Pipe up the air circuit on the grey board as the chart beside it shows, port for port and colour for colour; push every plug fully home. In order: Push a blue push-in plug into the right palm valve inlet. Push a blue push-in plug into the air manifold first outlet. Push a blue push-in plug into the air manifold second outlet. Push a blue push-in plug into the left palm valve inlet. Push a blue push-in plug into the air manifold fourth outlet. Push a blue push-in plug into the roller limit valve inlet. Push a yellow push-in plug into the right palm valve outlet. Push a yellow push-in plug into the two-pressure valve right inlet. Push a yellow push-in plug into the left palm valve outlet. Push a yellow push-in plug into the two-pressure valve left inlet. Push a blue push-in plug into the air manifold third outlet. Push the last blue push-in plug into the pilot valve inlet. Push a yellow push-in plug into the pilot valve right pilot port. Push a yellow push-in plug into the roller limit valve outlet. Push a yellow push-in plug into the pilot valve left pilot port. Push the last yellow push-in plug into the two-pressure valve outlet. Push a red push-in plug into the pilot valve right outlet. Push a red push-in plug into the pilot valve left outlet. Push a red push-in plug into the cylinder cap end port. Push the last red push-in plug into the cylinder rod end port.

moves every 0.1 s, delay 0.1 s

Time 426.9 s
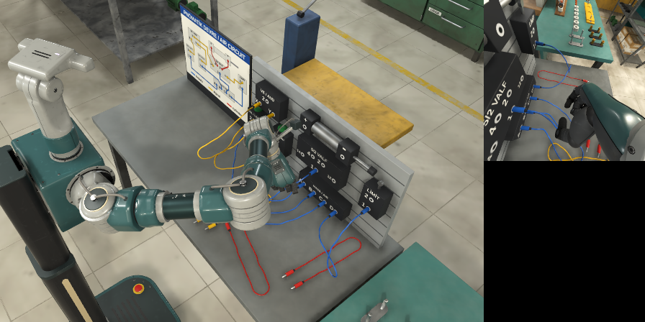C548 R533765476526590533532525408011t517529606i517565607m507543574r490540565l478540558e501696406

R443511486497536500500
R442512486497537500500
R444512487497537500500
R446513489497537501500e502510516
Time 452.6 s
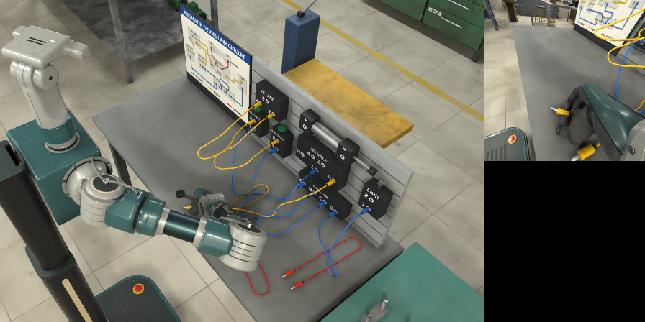C548 R456814487457590504510500599002t517534606i518559608m506544574r490540566l479539560e498727396

R498502500t500499500i500499500
R498504500t500502498i500498498m500500498r500501498l500500498
R499505500t501506497i501496497m500500497r500500497
R499505500500500500500t501506497i501495497m500500497r500500497l501500497
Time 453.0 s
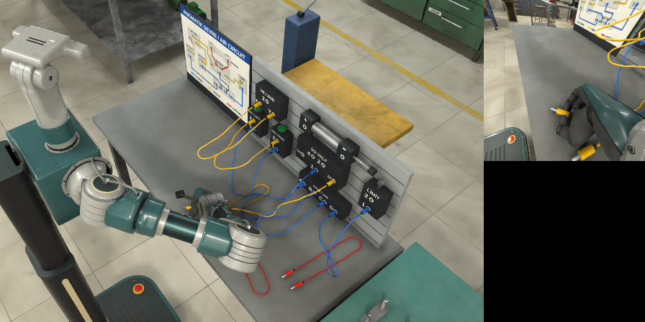C548 R455814487457590505510500599002t518533606i519557607m507544574r490540566l479539559e498727396

R499504499t500506498i501494498m500500497r500500497
Rm500500497r500500497l501501498
Rm500500497r500500497l500500498
Rt500508497i501492497m500500497r500500497l500500498
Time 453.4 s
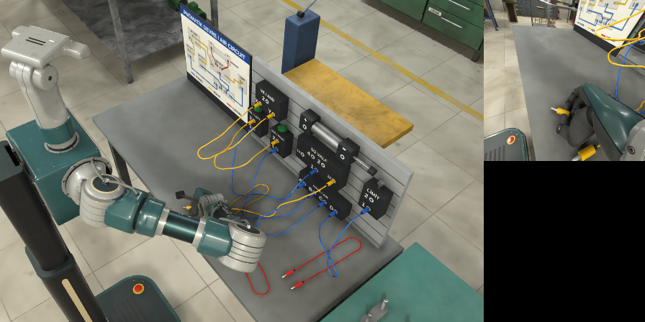C548 R455814488457590505510499599000t518535605i519556606m507544570r490540562l479540556e498727397

R498502499t501515493i503487493m500500497l500500498
R499499499t501517491i503484491m500500497r500501498l500501498
R499493499t502518490i504483490m500500497r500501498l500501498
R500485499500502500500t502518489i504482489l500501498
